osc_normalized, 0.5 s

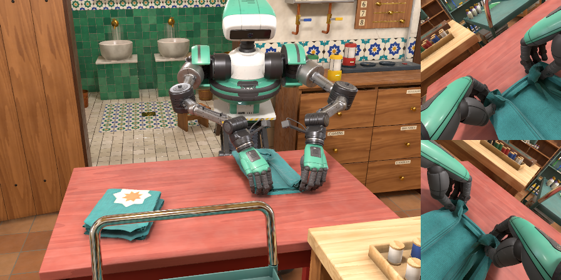R 704 -16 17, -9 16 -98, 92 38 -2, 2, tips 16 43 122, 21 59 125, 3 61 125, -12 56 122, -28 58 109. L 698 113 16, -4 -19 -98, -100 6 3, 0, tips 16 -48 121, 21 -60 125, 4 -56 124, -12 -54 121, -28 -56 109. Base. Camera 1882 -222 644, -93 3 -36, 4 100 -1

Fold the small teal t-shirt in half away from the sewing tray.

[-0.052, -0.007, 0.012, 0.000, 0.000, 0.000, 1.00, -0.001, -0.013, 0.013, -0.002, 0.006, 0.006, 0.002, 0.000, -0.004, 0.000, 0.000, 0.000, 0.000, 0.000, 0.000, -0.051, -0.006, 0.018, 0.000, 0.000, 0.000, 1.00, -0.012, 0.091, 0.056, 0.003, -0.047, 0.027, -0.002, -0.022, 0.016, 0.000, 0.000, 0.000, 0.000, 0.006, 0.000, 0.000, 0.000, 0.000]
